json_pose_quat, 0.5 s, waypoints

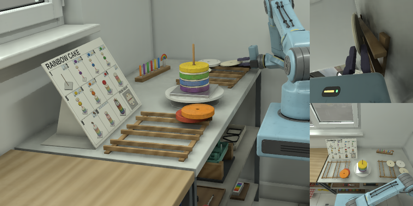R 378 -565 35, 98 -15 -15, -15 2 -99, 12. Base. Camera -19 1576 570, 35 -88 -31, -94 -35 -5
{"arm": {"position": [0.378, -0.565, 0.035], "rotation": [0.423, -0.495, 0.573, -0.497], "gripper": 0.012}, "base": [0.000, 0.000, 0.000]}

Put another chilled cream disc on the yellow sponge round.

{"arm": {"position": [0.378, -0.565, 0.034], "rotation": [0.422, -0.497, 0.575, -0.494], "gripper": 0.008}}
